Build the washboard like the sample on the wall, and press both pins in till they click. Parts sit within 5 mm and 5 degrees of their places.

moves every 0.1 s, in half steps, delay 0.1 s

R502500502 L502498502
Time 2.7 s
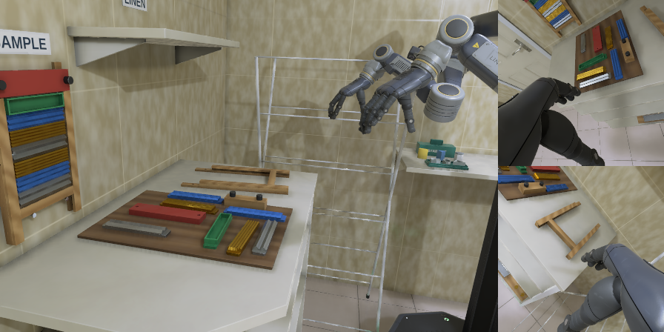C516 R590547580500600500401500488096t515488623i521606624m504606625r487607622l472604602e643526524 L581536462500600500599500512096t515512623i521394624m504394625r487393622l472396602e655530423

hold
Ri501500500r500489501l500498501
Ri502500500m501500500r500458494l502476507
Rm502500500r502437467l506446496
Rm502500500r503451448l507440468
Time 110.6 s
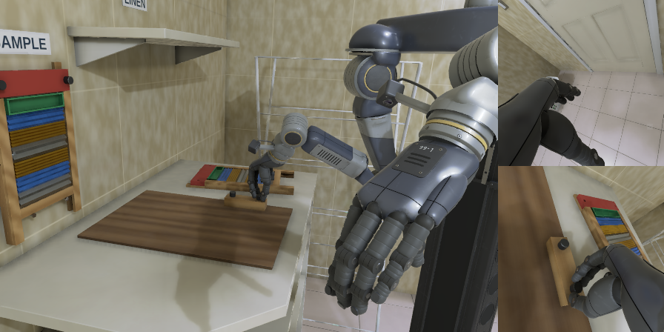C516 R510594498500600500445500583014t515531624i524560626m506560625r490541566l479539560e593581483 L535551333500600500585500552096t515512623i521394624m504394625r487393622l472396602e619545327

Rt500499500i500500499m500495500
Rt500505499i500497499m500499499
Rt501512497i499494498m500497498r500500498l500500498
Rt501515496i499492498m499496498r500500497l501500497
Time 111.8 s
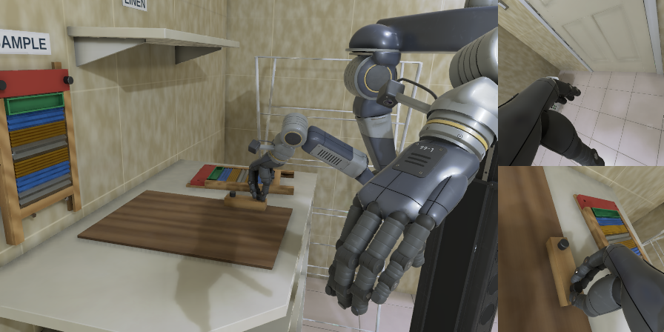C516 R510594498500600500444500583010t515533625i524558626m507557625r491540559l479540554e593581483 L535551332500600500585500552096t515512623i521394624m504394625r487393622l472396602e619545327

Rt502515495i498491497r499501498
R500498502t502518494i498490497m500493497l500501499
R500484502l500501499
R500466502t502515495m500494497r500501499
R493450507500498502500t501513496i498491497m499495498
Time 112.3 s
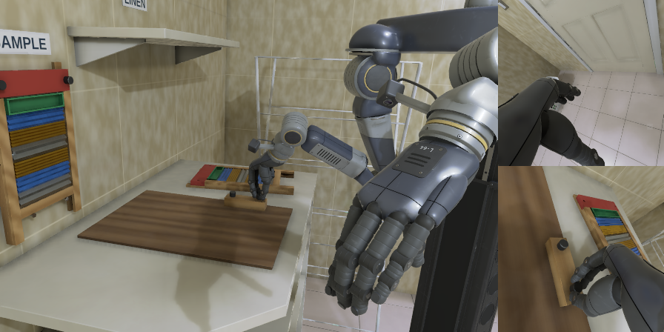C516 R510592498500600500445500583009t515533624i524558626m506557625r490541557l478542552e592581483 L535551333500600500585500552096t515512623i521394624m504394625r487393622l472396602e619545327

R483442517500492502500r500502499
R464450539498480500500
R443462556500470498500t502513496
R430474567500466500500t502514496
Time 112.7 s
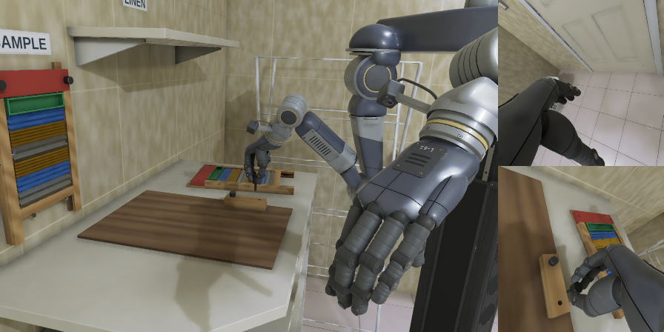C516 R505581502500600499438500579010t515533624i524558626m506557625r490543556l478542551e579583481 L535551332500600500585500552096t515512623i521394624m504394625r487393622l472396602e619545327

R429486569500464500500t502515495i498490496m500494497
R429494571500464502500t502517494i498489496m500493496e427490525
R429496571500464502500t503518494e433486534
R431500569502464502500m500493497
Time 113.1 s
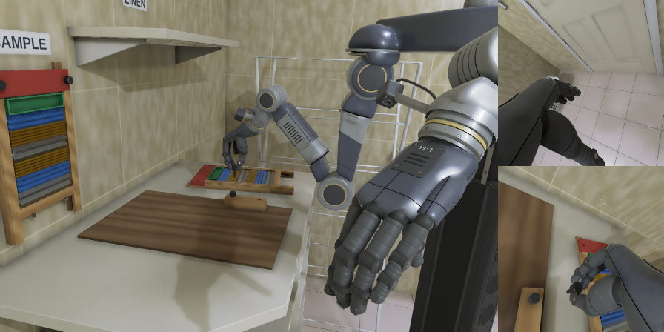C516 R489577517500600499419501559009t515533624i524557626m506557625r490543556l478542551e559582484 L535551333500600500585500552096t515512623i521394624m504394625r487393622l472396602e619545327

R430502567500464502500
R428506567500464500500
R429510569500464500500
R434520564500466502500
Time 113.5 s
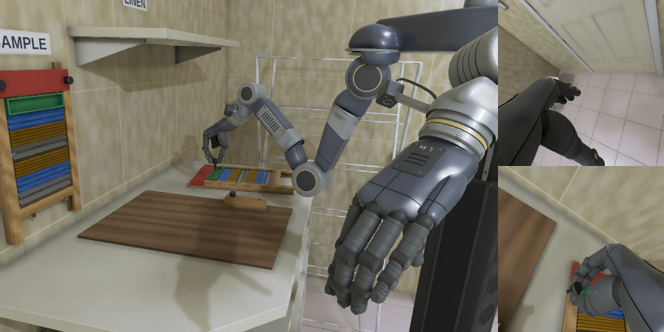C516 R473578532501600499406501535009t515533624i525557626m506557625r490543556l478542551e544577493 L535551333500600500585500552096t515512623i521394624m504394625r487393622l472396602e619545327

R443530556500470502500
R463536535502480502500
R486538513502492502500
R498526500
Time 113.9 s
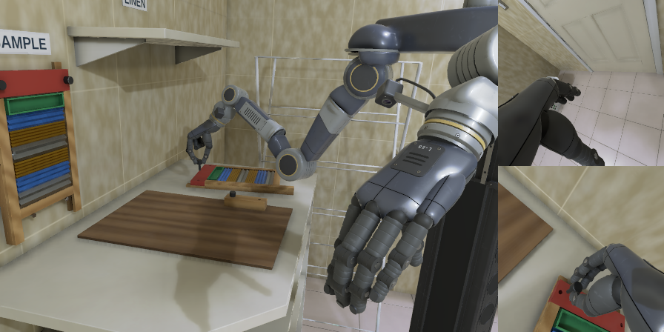C516 R460583545501600499401501513009t515533624i525557626m506557625r490543556l478542551e535570501 L535551333500600500585500552096t515512623i521394624m504394625r487393622l472396602e619545327

R502508500500500500500t502513496i497491497m500496498
hold
hold
Rm500495498
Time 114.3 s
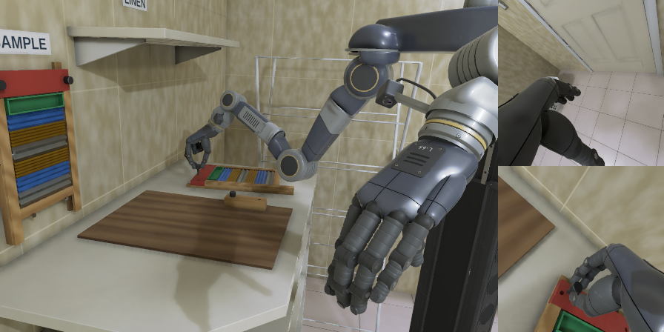C516 R460586545501600500401501512010t515533624i524558626m506557625r490543556l478542551e536571501 L535551333500600500585500552096t515512623i521394624m504394625r487393622l472396602e619545327

hold
R504498497
hold
hold
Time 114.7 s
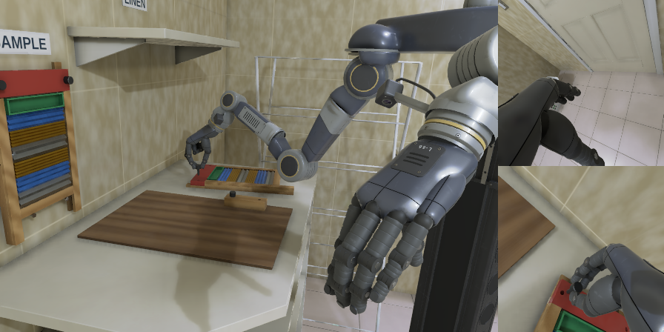C516 R460586545501600500401501512010t515533624i524558626m506557625r490543556l478542551e536571500 L535551333500600500585500552096t515512623i521394624m504394625r487393622l472396602e619545327

hold
R503504495
R503510493500498502500
R501514494
R502514498
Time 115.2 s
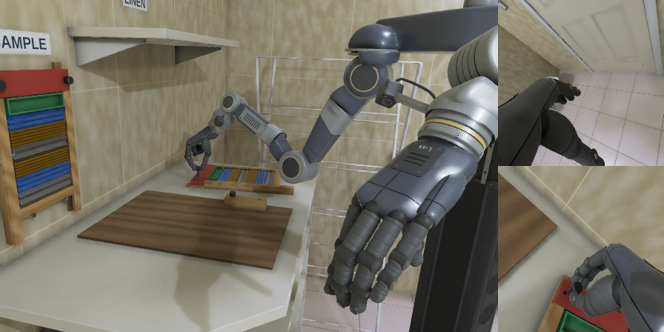C516 R460588544500600500401500512010t515533624i524558626m506557625r490543556l478542551e537572500 L535551333500600500585500552096t515512623i521394624m504394625r487393622l472396602e619545327

R502512500
R502510500
R502512500
R502514500
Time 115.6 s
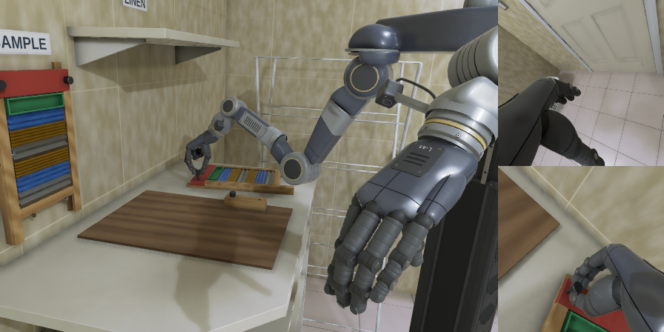C516 R460591544500600500401500511010t515533624i524558626m506557625r490543556l478542551e538573499 L535551333500600500585500552096t515512623i521394624m504394625r487393622l472396602e619545327

R502514500
R504514499
Rt502514496i498489496
Rt502516495m500494498
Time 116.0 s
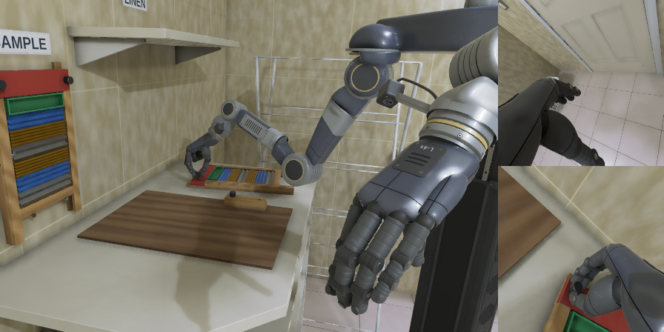C516 R460593543499600500401499511010t515533624i523558626m506557625r490543556l478542551e539573498 L535551333500600500585500552096t515512623i521394624m504394625r487393622l472396602e619545327

Rt502518494i498488495m500493497
hold
R504510501
R504512501
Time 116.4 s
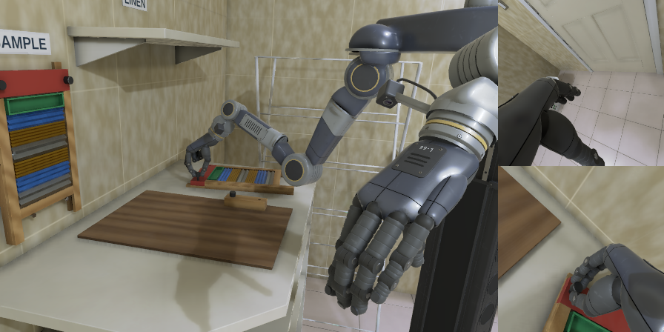C516 R460593544499600500401499511009t515533624i524557626m507557625r490543556l478542551e539573498 L535551333500600500585500552096t515512623i521394624m504394625r487393622l472396602e619545327

R504514499
R504516499
R502512500
R504510499
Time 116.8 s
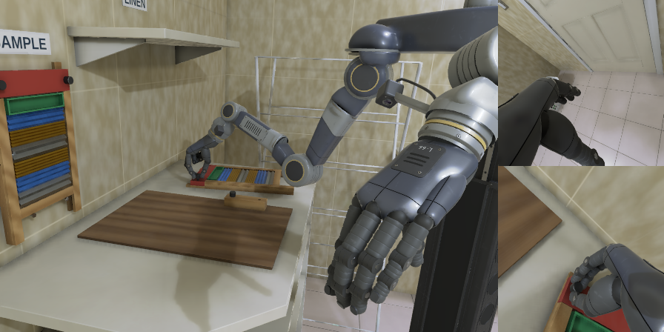C516 R460594544499600500401499511009t515533624i524557626m507557625r490543556l478542551e540574498 L535551333500600500585500552096t515512623i521394624m504394625r487393622l472396602e619545327

hold
hold
hold
R504506501t501509497i499494498m500497499
R504504501t500501500i500500501m500500501
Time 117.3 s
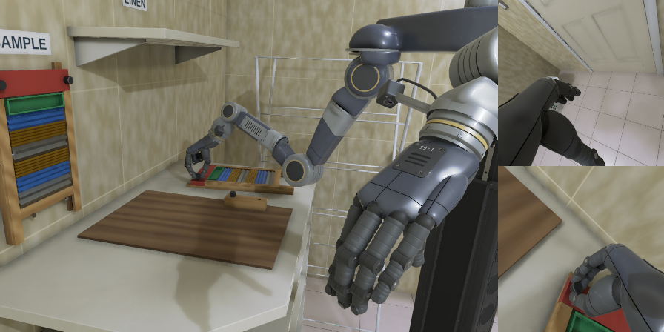C516 R460595544499600500401499512009t515533624i524557626m507557625r490543556l478542551e540574498 L535551333500600500585500552096t515512623i521394624m504394625r487393622l472396602e619545327

R502500500t500499500i500501500m500501500
R502494500t500498500i500503500m500503500
R502480500t500497499i500504499m500504499
R498466500t500493500i500510499m500509500r500499502l500499501
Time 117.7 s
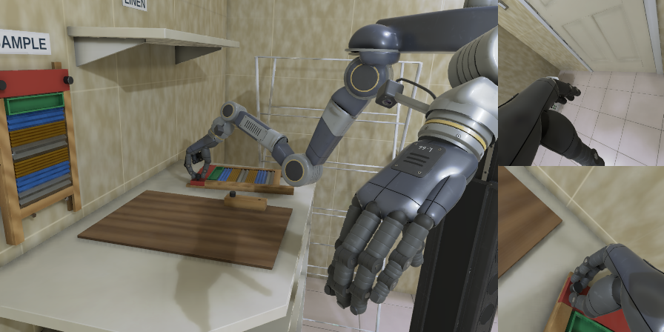C516 R460594543500600500401500511014t515531625i524560626m507559625r490543556l478542551e539574498 L535551333500600500585500552096t515512623i521394624m504394625r487393622l472396602e619545327

R484472503i499508499m500508500r500500504l500500503
R472488505t500497500i499505500r500499503l500499503
R480502501r500498506l501498505
R492510501l501498504
